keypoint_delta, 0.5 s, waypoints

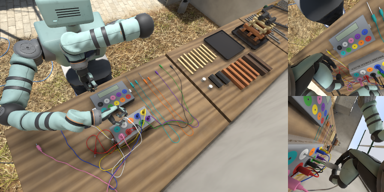R 0 582 183, 85 41 -32, 40 -12 91, 3, tips 13 27 90, 15 48 92, 5 38 52. L -146 546 297, 62 40 -68, 46 -88 -10, 10, tips 14 -23 91, 15 -56 92, 5 -36 62. Base. Camera 1584, 12 88 46, 99 -14 0

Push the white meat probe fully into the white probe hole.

R500510500499499498495503490t501510495i502490493m500500501 L500500500502496499498504500t500500500i500501500m500500500 B500500500
